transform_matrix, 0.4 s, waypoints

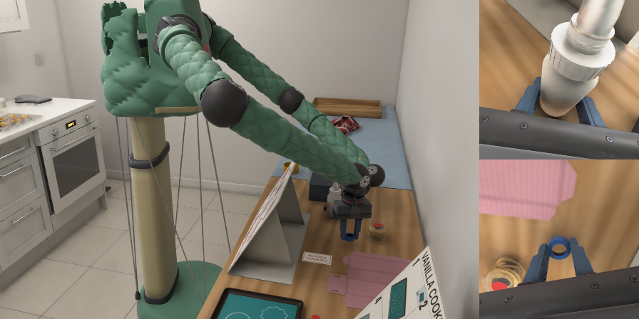R 684 -535 40, 0 0 -100, -99 -15 0, 32. L 650 -354 25, -74 -42 -52, -50 87 0, 49. Base. Camera 440 -1715 774, -9 92 -37, 100 9 -2
right matrix: 0.147 -0.989 0.001 0.684 -0.989 -0.147 0.001 -0.535 -0.001 -0.002 -1.000 0.040; gripper: 0.032
left matrix: -0.451 -0.498 -0.741 0.650 -0.260 0.867 -0.424 -0.354 0.853 0.001 -0.521 0.025; gripper: 0.049
base: 0.000 0.000 0.000

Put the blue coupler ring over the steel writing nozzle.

right matrix: 0.578 -0.816 0.002 0.679 -0.816 -0.578 0.004 -0.484 -0.002 -0.004 -1.000 0.118; gripper: 0.022
left matrix: -0.451 -0.498 -0.740 0.650 -0.260 0.867 -0.425 -0.354 0.854 0.001 -0.521 0.026; gripper: 0.039
